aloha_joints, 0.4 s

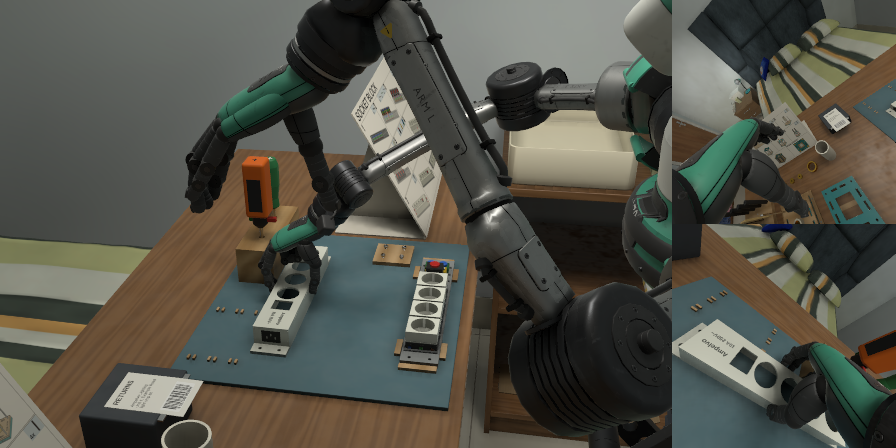R joints 81 42 -98 78 52 -46 56, 629 -209 44, 0 0 -100, 100 -1 0, 54, tips 15 12 124, 24 81 125, 6 81 125, -10 40 59, -21 40 54. L joints 94 56 -43 98 72 -106 31, 496 299 462, 0 -1 -100, -100 0 0, 96, tips 15 12 123, 21 -106 124, 4 -106 125, -13 -107 122, -28 -104 102. Torso joints 298. Base. Camera 286 948 775, 20 -87 -45, -98 -20 -3
[1.634, 0.984, -0.757, 1.709, 1.252, -1.841, 0.540, 1.00, 0.015, 0.012, 0.123, 0.021, -0.106, 0.124, 0.004, -0.106, 0.125, -0.013, -0.107, 0.122, -0.028, -0.104, 0.102, 1.422, 0.726, -1.710, 1.367, 0.906, -0.810, 0.980, 0.56, 0.015, 0.012, 0.124, 0.024, 0.081, 0.125, 0.006, 0.081, 0.125, -0.010, 0.040, 0.059, -0.021, 0.040, 0.054, 0.298, 0.000, 0.000, 0.000]

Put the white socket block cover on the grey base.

[1.635, 0.985, -0.756, 1.712, 1.253, -1.842, 0.541, 1.00, 0.015, 0.012, 0.123, 0.021, -0.106, 0.124, 0.004, -0.106, 0.125, -0.013, -0.107, 0.122, -0.028, -0.104, 0.102, 1.445, 0.794, -1.699, 1.488, 0.890, -0.863, 1.009, 0.41, 0.018, 0.050, 0.115, 0.023, 0.062, 0.122, 0.006, 0.063, 0.120, -0.010, 0.042, 0.056, -0.021, 0.041, 0.052, 0.298, 0.000, 0.000, 0.000]
